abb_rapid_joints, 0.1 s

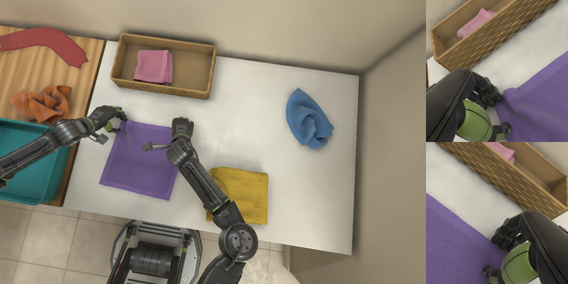R joints 71 28 -80 76 52 -54 50, 627 -97 16, -2 13 -99, 99 13 0, 35, tips 14 22 124, 21 72 125, 4 70 124, -13 72 122, -28 74 109. L joints 79 34 -93 76 65 -44 46, 626 131 20, -4 -17 -98, -99 17 1, 34, tips 15 -22 125, 20 -71 126, 4 -71 125, -12 -72 121, -28 -74 109. Torso joints 349. Base. Camera 448 -264 897, 19 3 -98, 16 -99 0
T_ROB_R: MoveAbsJ [70.7,28.0,-80.5,75.9,51.6,-54.3,49.6], vmax, fine, tool0;
T_ROB_R: g_MoveTo 34.5;
T_ROB_R: Set_thumb [14.5,21.6,123.9];
T_ROB_R: Set_index [20.9,71.7,124.9];
T_ROB_R: Set_middle [4.1,70.5,124.3];
T_ROB_R: Set_ring [-12.7,72.1,121.6];
T_ROB_R: Set_little [-27.8,73.6,109.2];
T_ROB_L: MoveAbsJ [78.7,33.8,-93.3,76.2,65.2,-43.8,45.9], vmax, fine, tool0;
T_ROB_L: g_MoveTo 33.8;
T_ROB_L: Set_thumb [15.2,-22.3,124.5];
T_ROB_L: Set_index [20.5,-71.0,125.8];
T_ROB_L: Set_middle [4.2,-71.3,125.4];
T_ROB_L: Set_ring [-12.2,-71.7,121.3];
T_ROB_L: Set_little [-27.6,-73.5,109.0];
Set_torso [349.0];
Set_base [0.0,0.0,0.0];

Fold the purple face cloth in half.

T_ROB_R: MoveAbsJ [70.4,27.9,-80.6,75.6,51.8,-54.0,49.5], vmax, fine, tool0;
T_ROB_R: g_MoveTo 22.5;
T_ROB_R: Set_thumb [15.5,33.6,121.9];
T_ROB_R: Set_index [20.9,66.7,123.9];
T_ROB_R: Set_middle [4.1,68.4,124.3];
T_ROB_R: Set_ring [-12.7,67.1,121.6];
T_ROB_R: Set_little [-27.8,68.6,109.2];
T_ROB_L: MoveAbsJ [78.5,33.7,-93.3,75.9,65.2,-43.5,45.9], vmax, fine, tool0;
T_ROB_L: Set_thumb [15.2,-21.9,124.5];
T_ROB_L: Set_index [20.5,-70.9,125.8];
T_ROB_L: Set_middle [4.0,-72.0,125.6];
T_ROB_L: Set_ring [-12.3,-71.1,121.2];
T_ROB_L: Set_little [-27.7,-73.4,108.9];
Set_base [0.1,0.0,0.0];
